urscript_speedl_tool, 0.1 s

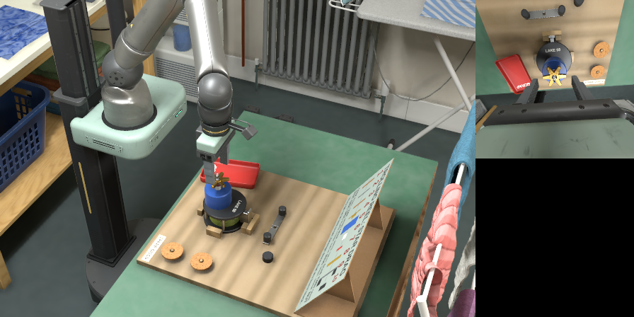R -56 1011 1140, 0 100 0, -41 0 -91, 67. Camera 1190, -1 65 76, 100 1 0

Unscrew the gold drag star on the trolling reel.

speedl(in_tool([0.001, -0.001, 0.079, 0.00, 0.00, 0.00]), a=5)
rq_move(99)
